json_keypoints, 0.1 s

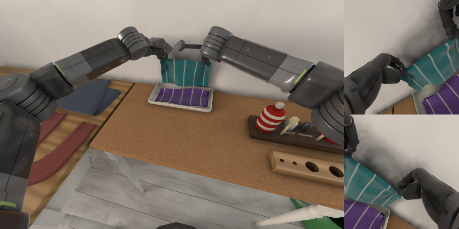R 764 0 174, 44 0 -90, 90 0 44, 0, tips 13 39 125, 25 47 125, 5 50 126, -10 43 56, -22 42 51. L 763 188 168, 43 -6 -90, -89 11 -44, 0, tips 20 -54 120, 23 -66 125, 6 -52 123, -10 -43 56, -22 -42 51. Base. Head 12 36. Camera 184 19 452, 66 16 -73, 20 -98 -4
{"right": {"points": [711.7, -0.2, 282.0, 755.4, 0.1, 169.8, 773.4, 0.2, 178.6], "thumb": [13.3, 39.3, 125.1], "index": [25.2, 46.8, 124.6], "middle": [5.5, 50.1, 126.3], "ring": [-9.9, 42.7, 56.1], "little": [-21.6, 41.8, 51.2]}, "left": {"points": [711.0, 194.9, 275.7, 754.1, 189.0, 163.5, 772.0, 186.8, 172.2], "thumb": [19.7, -54.0, 119.8], "index": [23.5, -65.9, 125.1], "middle": [5.9, -52.2, 123.3], "ring": [-10.0, -43.0, 55.9], "little": [-21.8, -41.6, 51.0]}, "base": [0.0, 0.0, 0.000], "head": [0.202, 0.621]}

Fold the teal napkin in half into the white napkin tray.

{"right": {"points": [710.1, 0.3, 276.6, 753.8, 0.6, 164.4, 771.8, 0.7, 173.2], "thumb": [18.3, 71.1, 110.1], "index": [18.6, 33.8, 118.2], "middle": [4.8, 33.7, 116.5], "ring": [-10.0, 42.9, 55.9], "little": [-21.2, 41.5, 51.4]}, "left": {"points": [710.4, 195.6, 269.2, 753.5, 189.6, 156.9, 771.3, 187.4, 165.6], "thumb": [18.5, -68.6, 111.7], "index": [22.2, -53.8, 121.1], "middle": [5.3, -43.2, 118.1], "ring": [-10.1, -43.2, 55.7], "little": [-21.2, -40.9, 51.2]}, "base": [0.1, -0.1, 0.000], "head": [0.200, 0.620]}
